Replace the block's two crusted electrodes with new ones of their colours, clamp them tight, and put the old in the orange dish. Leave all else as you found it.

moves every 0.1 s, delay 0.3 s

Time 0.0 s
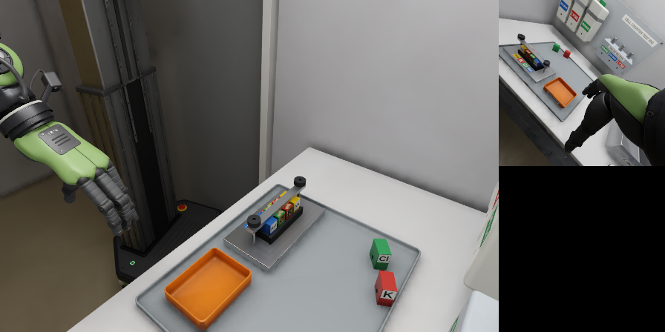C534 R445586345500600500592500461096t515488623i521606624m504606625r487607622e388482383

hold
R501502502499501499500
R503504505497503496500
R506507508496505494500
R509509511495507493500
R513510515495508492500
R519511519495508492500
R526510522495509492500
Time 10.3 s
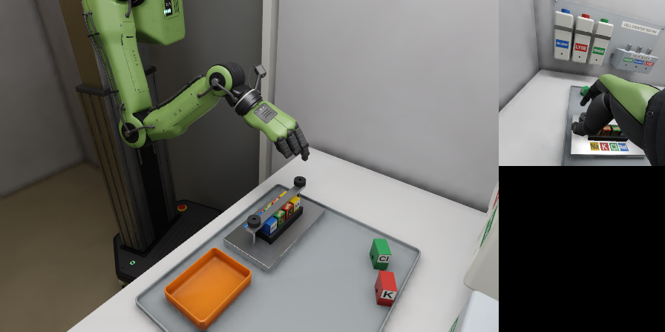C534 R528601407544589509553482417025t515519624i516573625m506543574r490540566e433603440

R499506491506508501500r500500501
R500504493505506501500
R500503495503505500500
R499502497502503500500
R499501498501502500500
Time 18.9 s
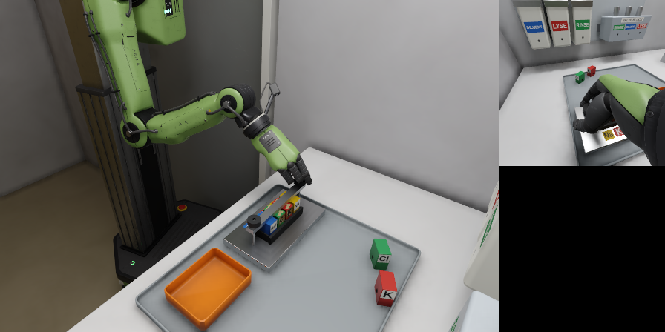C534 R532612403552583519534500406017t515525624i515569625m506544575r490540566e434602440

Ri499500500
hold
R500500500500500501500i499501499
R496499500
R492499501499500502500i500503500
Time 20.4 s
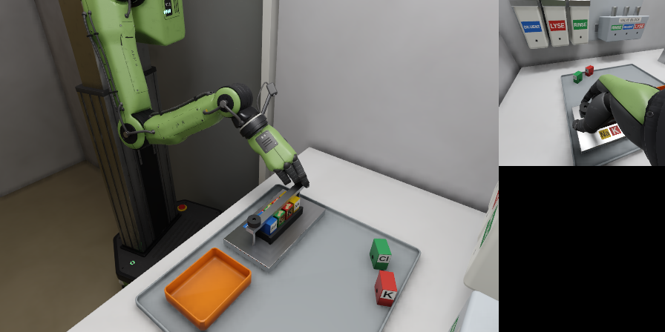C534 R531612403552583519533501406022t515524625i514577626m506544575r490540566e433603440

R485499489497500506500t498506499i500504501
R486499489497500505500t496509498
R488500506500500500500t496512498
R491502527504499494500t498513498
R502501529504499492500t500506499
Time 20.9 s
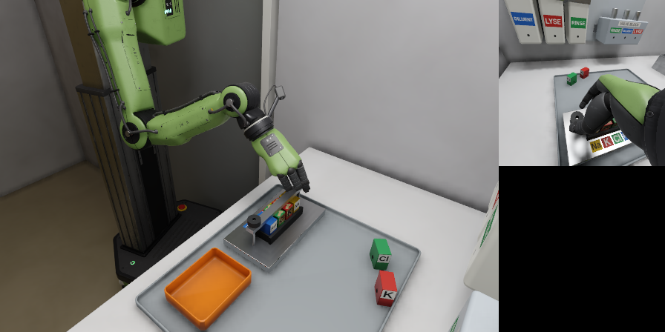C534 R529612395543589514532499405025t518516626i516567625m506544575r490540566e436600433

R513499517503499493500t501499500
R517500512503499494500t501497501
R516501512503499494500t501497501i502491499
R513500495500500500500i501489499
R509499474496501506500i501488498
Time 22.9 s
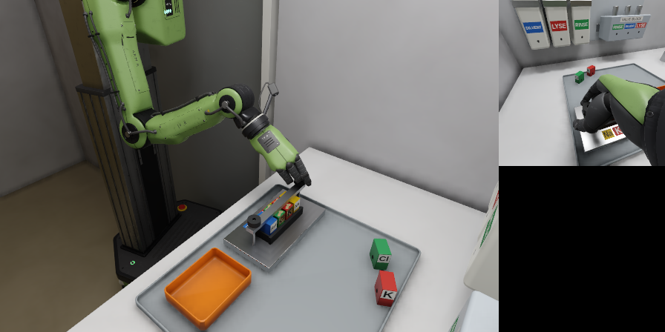C534 R532612403552583519533501406018t514525625i515572626m506544575r490540566e434603440

R486499489497500506500t495509499
R488500506500500500500t496512499
R492502527503499493500t499511499
R502501529504499492500t501504499
R512499517503499493500t501499500
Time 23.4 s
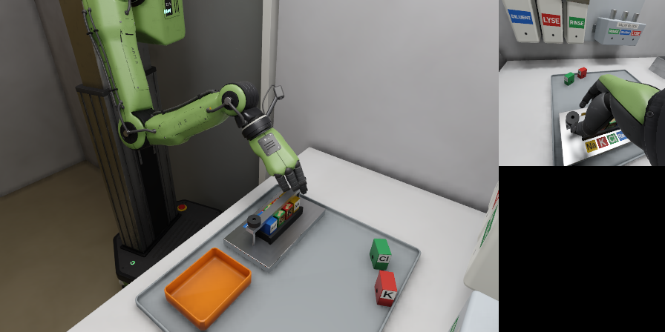C534 R528612393541590513532499405023t514518625i515568625m506544575r490540566e435600432

R516500512503499494500t501497500
R514502514503499494500i501491499
R508501504501500498500t500498500i501489498
R502500490499501503500i501490498
R496499483497501506500i500494499
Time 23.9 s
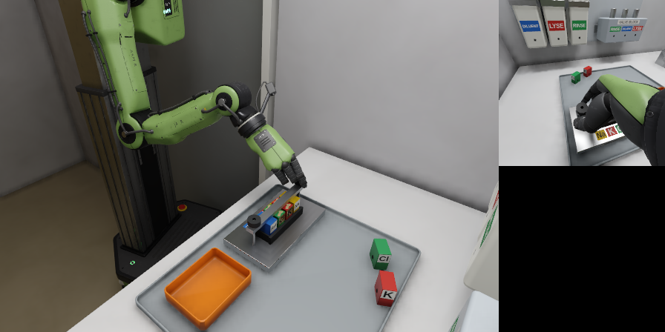C534 R531612403552583519534500406019t515526624i515576626m506544575r490540566e433603441

R492500485497501506500
R493500492i500498500
Ri500499500
Ri499500500
Ri499500500
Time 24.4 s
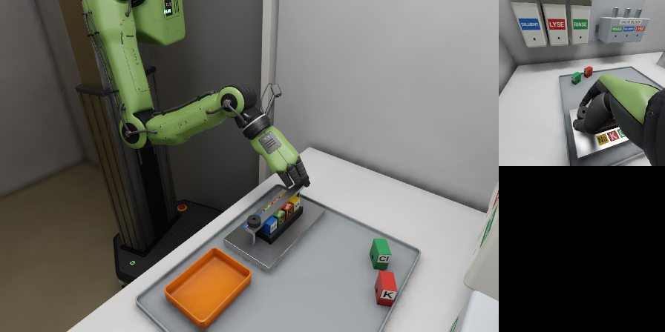C534 R530612399548586517533500406015t514525624i515566625m506544575r490540566e434602437

Rt501503500i500501500
Rt500507500
Rt501504499i501496499m500500499r500500499
Rt501508498i501490498m500500497r500500497
R500500500500500501500t501512497i501486497
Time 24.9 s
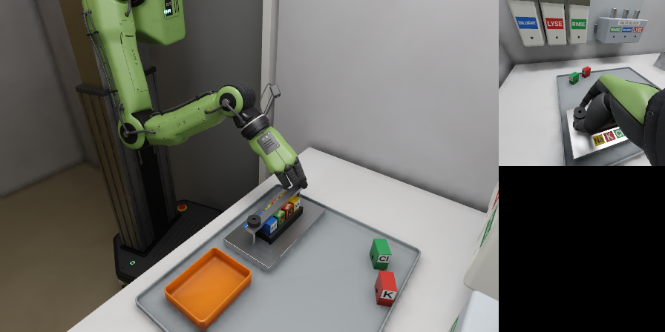C534 R530612399548586516533500406015t515525624i515567625m506544575r490540566e434602436

R500498500t501512497m500500497r500500497
R500497500499499502500t501513496i502487496m500500497r500500497
R501496501499498502500t501515496i502486496m500500497
R501496501499498502500t502516496i503484496m500500497r500500497
Ri502484495m500500497
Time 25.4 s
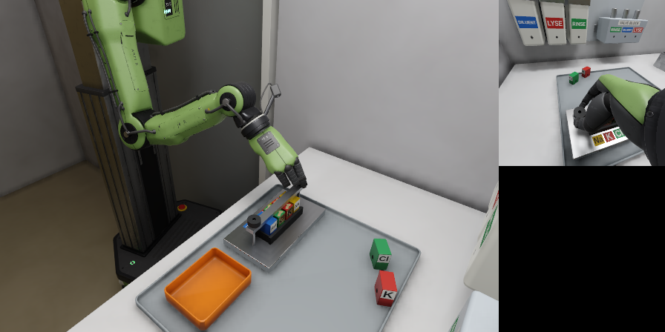C534 R529612398547587516533500406011t515529624i515565625m506544572r490540563e434601436

Rm500500497r500501497
Rt502516495m500500497r500501497
R500501500
Rm500500497r500501498
hold
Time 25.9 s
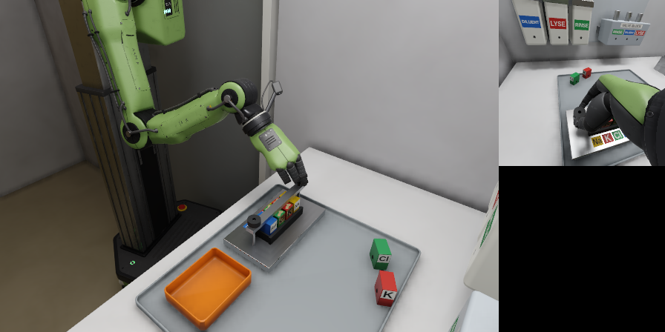C534 R530611399544588516535499406010t515529624i515564625m506544566r490541558e436601436

R499501500
Rt501516495m500501499r500501499
hold
hold
R500492500500500501500
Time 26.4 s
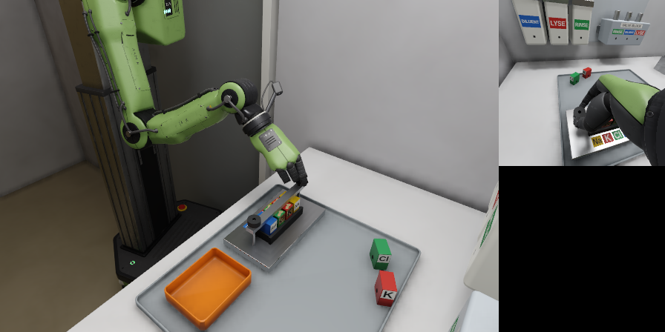C534 R530611399544588516535500406010t515529624i515564625m507544563r490542556e436601436

R499485497500501501500
R495489480500506501500
R490500461500512500500
R486509446499515500500
R485513439498515500500
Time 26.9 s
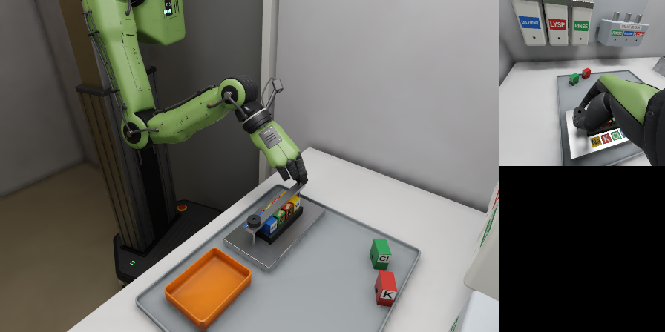C534 R529608398544589516534500406010t515529624i515564625m507545562r490543555e437600435

R484515437497514501500
R483516437497513501500
R483518437498513500500
R483520438499514498500
R484525444501514496500
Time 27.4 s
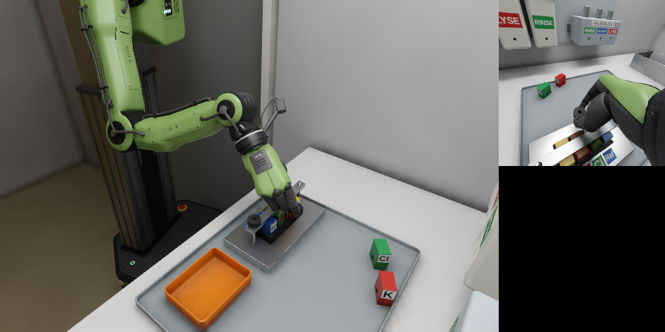C534 R524612372545589503512498401010t515529624i515564625m507545562r490543555e433595421

R486529453502513496500
R490529469502508497500
R494523484501503498500
R497514495
hold
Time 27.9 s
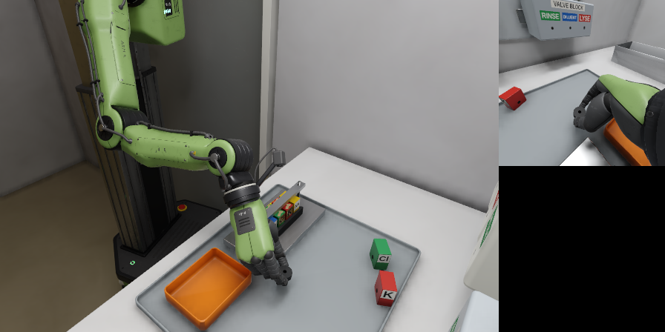C534 R517625342548588493488499401010t515529624i515564625m507545562r490543555e433588411

Rt500516496i503484495
hold
hold
hold
hold
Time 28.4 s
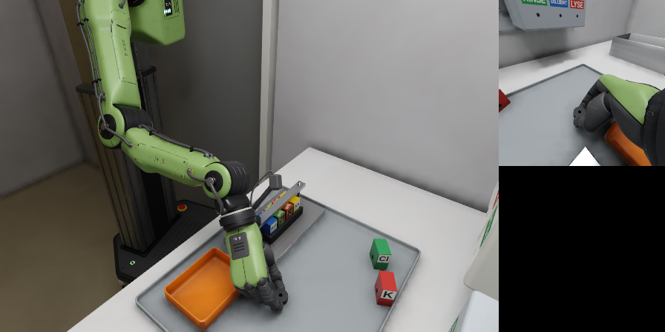C534 R515631338549587493486500401010t515529624i515564625m507545562r490543555e435587410

R500499500
hold
hold
hold
Rt501508498i501492498
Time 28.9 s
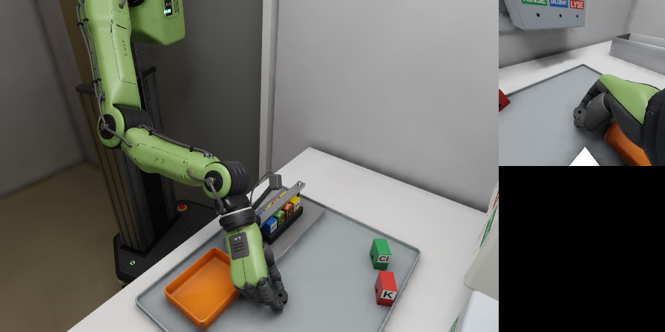C534 R515631338549587493486500401010t514529624i516564625m507545562r490543555e435587410

Rt501500500i500499500
Rt500498500i500501500
R500497500500500501500t500497500i500503500
R497487502501500506500t499497500i500504500
R493474506501500511500t500493500i500508500m500499503r500499503
R490464515500500511500t501493500m500499507r500498506
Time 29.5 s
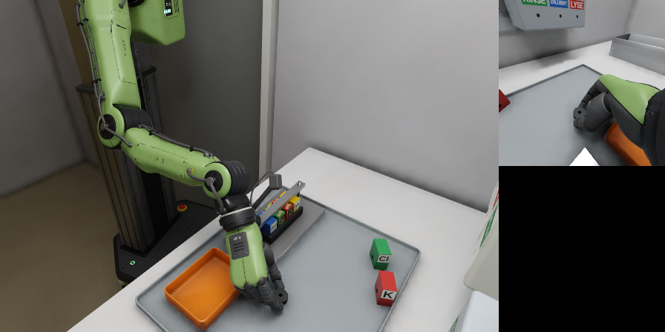C534 R515631338549587493486500401013t514527625i516565625m507545562r490543555e435587410

R489461525499499507500i499505500m500498507r500498508
R487461534499499505500t501498500m500499507r500498506
R486462539499499504500m500500505r500499504
R486468542500498504500r500500503
R486476543501498503500m500501502
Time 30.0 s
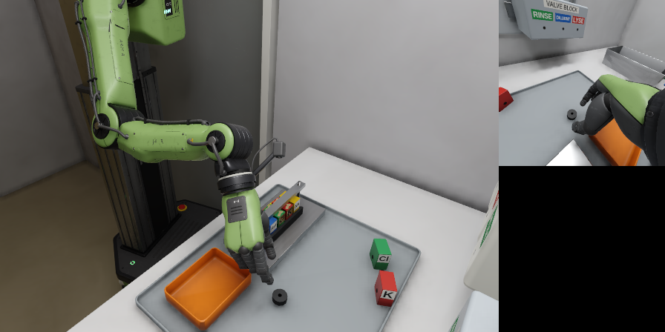C534 R510616345537593493487498401024t514519624i515574625m507543569r490541562e432586409

R488492535502498503500
R492507525503498503500
R497511514503499502500
R499507507502500501500
hold
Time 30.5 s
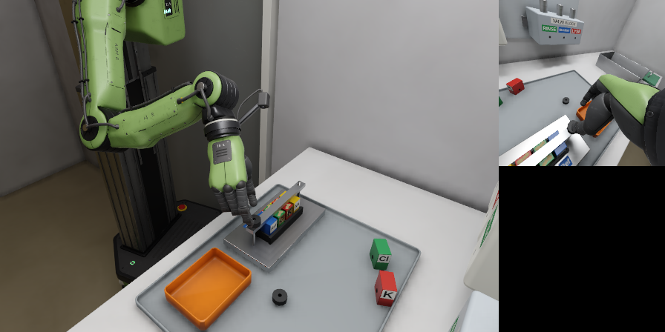C534 R502604364532595494490497401025t515519624i515574625m507544574r490540566e424589410

hold
hold
R502506501500500497500t500503500i500497500
R504513501499500494500t501508499i501492499m500500499r500500499
R504516501499499493500t500503500i500497500m499500500r500499500
R504514500499500493500t501509498i501492498m500500499r500500499
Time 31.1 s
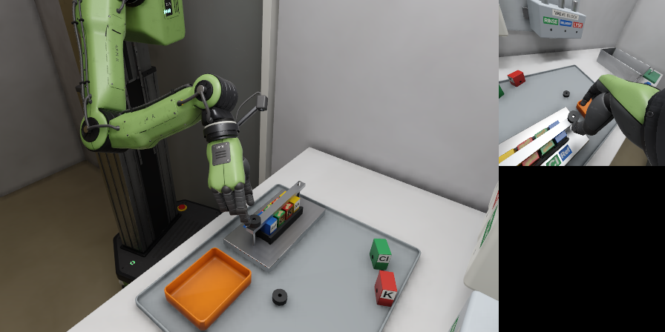C534 R502607367530595497490500401025t515519624i515574625m507544574r490540566e423591412

R503509500500500495500t500498500i500502500m500500501r500500501
R501504500
Ri499504501
hold
Rt500501500i500499500
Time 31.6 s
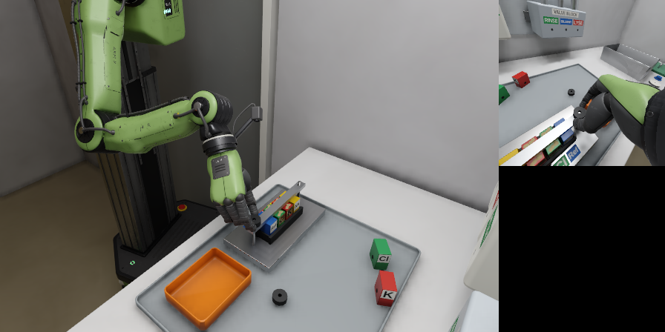C534 R504613367540592496490500400014t516527623i516567624m506543573r490540565e419593415

R496499502500500501500t500505499i500496499r500500499
R493499504500500502500t500502500i500498500
R493499510t500505499i500495499m500500499
R497499513501499499500t500510498i501490498m500500497r500500497
R506500508501499496500t500501500i500497499m499500500r500500501
R515500502501499494500t501504499i502490498m500500499r500500499
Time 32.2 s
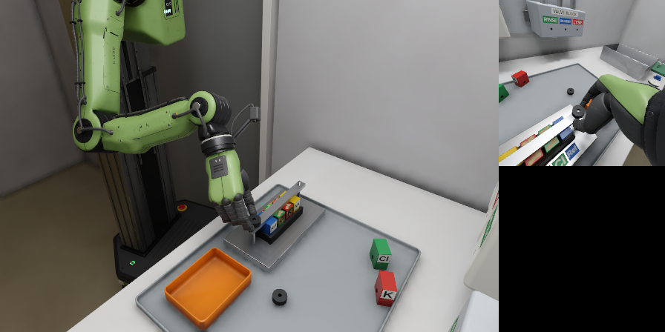C534 R502613368539592496490500400016t515526624i515569625m506544574r490540566e418593415

R521500504501499493500t500493502i501498500m500500502r500500502
R521501507501498494500i502494500
R511501492500499500500
R498499473497502506500i501489499
R487498476497502508500
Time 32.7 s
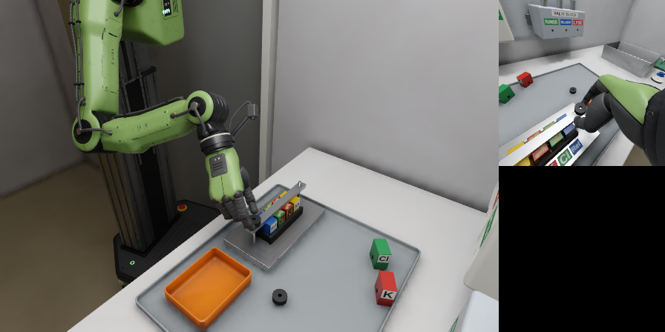C534 R505613370545589497491502400015t516530623i514576626m506544573r490540565e418594417

R482499491499501508500i499500500
R481500496500501509500t498503499i499502500
R482499495499501508500t494507499
R491501511501500501500t494511498
R502502528502498492500t497513498i500501500
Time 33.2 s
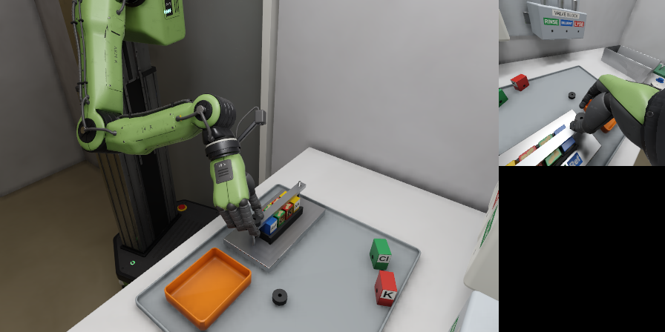C534 R504613364538592495490499400022t520519625i516567625m506543574r490540566e420592413

R513501524502498489500t500506499
R519500510501499491500t501500500
R521500505502499493500t502497501
R519501505502498494500t501497501i502492500
R510500490499500500500i502488499
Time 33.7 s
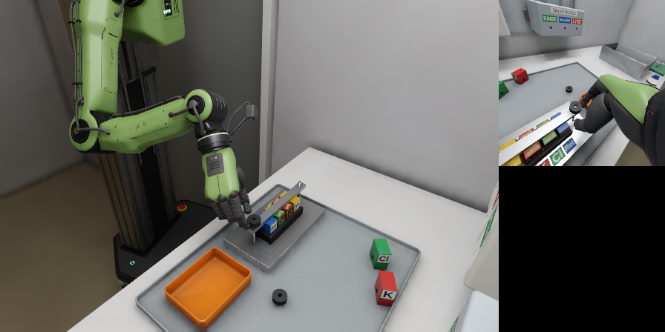C534 R502613370541591497491500400017t514527624i514574626m506544574r490540566e417593416

R497499473497502506500i501488499
R487498477497502509500i500494499
R482500491499501509500i499501500
R481500496499501509500
R482499495499501508500t496507498i500503500
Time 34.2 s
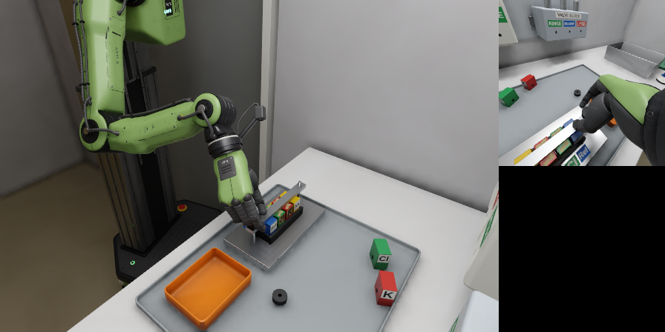C534 R507613365542591495490499400017t515523625i516567625m506544574r490540566e421592414

R491500511501500500500t496511498
R503501528502498492500t498513498
R512501524502498490500t500506499
R518500509501499492500t501500500
R521500505501499492500t501497501
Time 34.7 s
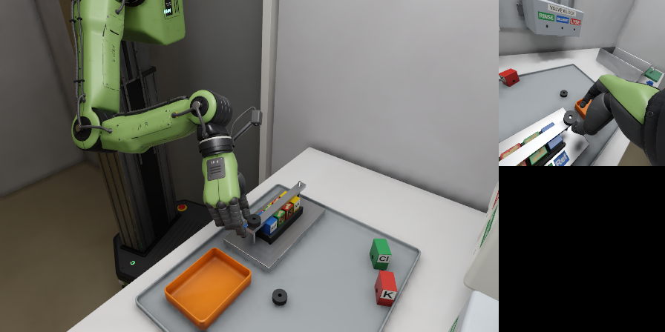C534 R500612365533594494489498401020t514522624i515569625m506544574r490540566e418591413

R520501506502498493500i501492500
R509501490500500500500i501489499
R497499472497502507500i501488499
R487498476497502509500
R482499491499501508500i500501500
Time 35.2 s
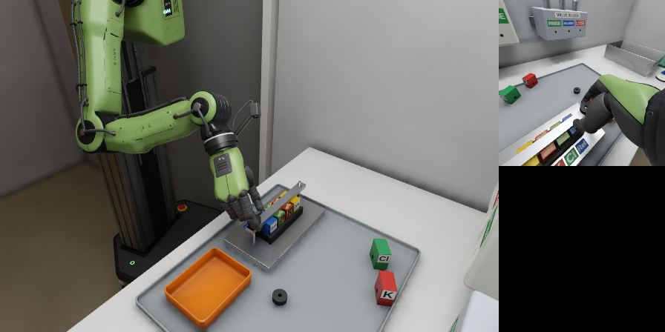C534 R508613371547588499492503400020t515525624i515575626m506544574r490540566e420594417

R480500496499501509500
R483500496499501508500t495507499
R492501511501500501500t495512498
R503502528502498492500t497513498
R512501524502498490500t500507499
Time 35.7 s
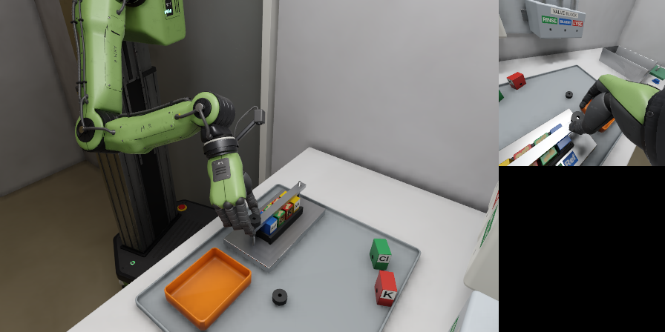C534 R501612363534594494490497401026t518515626i515568625m506544574r490540566e419591412

R517499510501499491500t501499500
R521500505501499492500
R520501505502498494500i502492500
R510500490500500500500i502488499
R497498473497502507500i501488499
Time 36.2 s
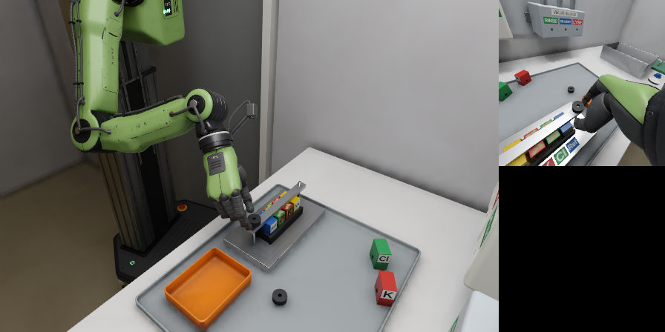C534 R503612370542591497491501400018t514527624i514576626m506544574r490540566e417593416

R486498476497502509500i500494499
R482500490499501508500i499501500
R481500496499501509500i499503500
R483499496499501508500t495507499
R491501511501500501500t495511499
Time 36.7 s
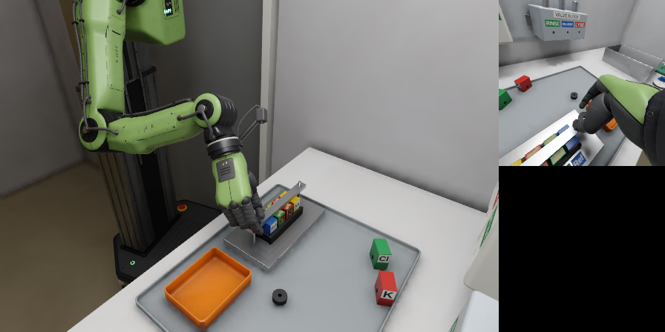C534 R506612364540591495490499400018t517522625i516566625m506544574r490540566e421592414

R502502528502498492500t497512499i500501500
R512501524502498490500t500506499
R518500509501499491500t501500500
R521500504501499492500t502497500
R519501505502498494500i502492500
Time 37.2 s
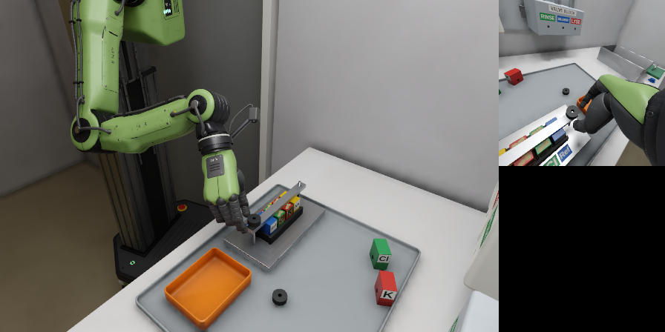C534 R500613368537593496490499400016t514526624i515569625m506544574r490540566e417592415

R510500491500500500500i502489499
R498499473497502507500i501488499
R487498476497502509500
R482499491499501508500i499500500
R480500496499501509500t498503500i500503500
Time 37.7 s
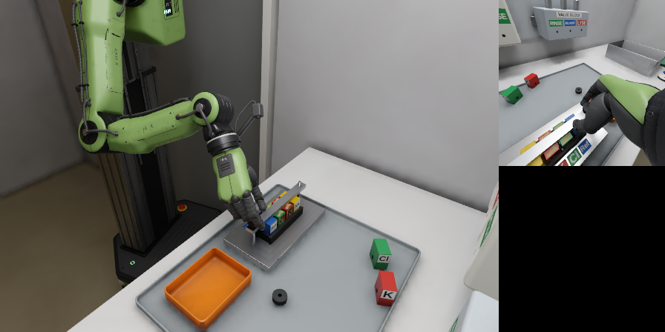C534 R508613370546589498492502400018t515524624i515572626m506544574r490540566e420594417

R482499496499501508500t495507499i500503500
R491501511501500501500t495511499i500502500
R503502528502498492500t497512498
R512501524502498489500t499506499
R518500509501499491500t501500500
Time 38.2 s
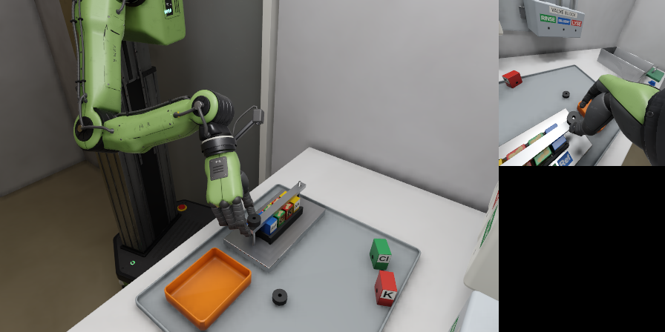C534 R501612363532594494489497401025t516516625i515568625m506544574r490540566e419591412

R521500504501499493500t502498501
R520501507502498493500i502492500
R511501501500499498500t501498500i502489499
R500499491499500503500t500499500i501488499
R490498487498501506500i500491498
